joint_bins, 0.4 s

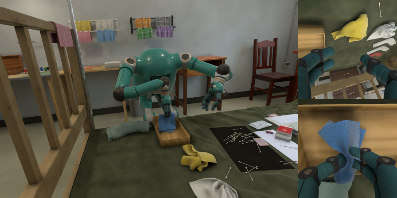R joints 95 43 -61 122 62 -102 96, 431 -41 109, 9 0 -100, 100 -4 9, 3, tips 0 -10 144, 12 10 146, -12 10 146. L joints 90 59 -31 92 80 -72 -136, 678 130 234, 32 -53 -79, 94 11 31, 45, tips 0 31 146, 12 -30 147, -12 -30 146. Torso joints 171. Base. Camera 1448 -365 597, -93 19 -32, 22 97 -6

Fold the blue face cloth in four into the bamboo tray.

150 136 132 105 161 135 110 0 128 128 128 128 129 129 128 129 129 129 128 128 128 128 128 128 90 128 128 128 128 128 128 128 128 128 127 128 128 128
